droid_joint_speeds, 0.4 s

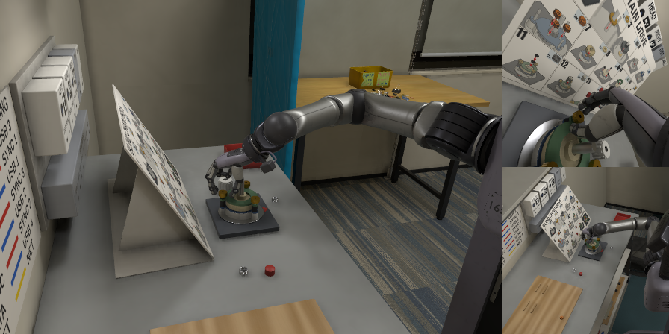R joints 125 99 55 114 -135 -73 67, 442 -462 76, 9 -10 -99, 69 -71 13, 27, tips 13 20 104, 20 59 106, 5 59 105, -8 34 55. Torso joints 663. Base. Camera 872 263 546, -51 -74 -43, -83 56 4

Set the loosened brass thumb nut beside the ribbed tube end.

[0.00, 0.00, -0.01, 0.00, 0.00, 0.01, 0.01, 0.73, -0.001, 0.011, 0.000, 0.000, -0.013, 0.000, 0.000, -0.010, 0.000, 0.000, 0.000, 0.000, 0.000, 0.000, 0.000, 0.000]
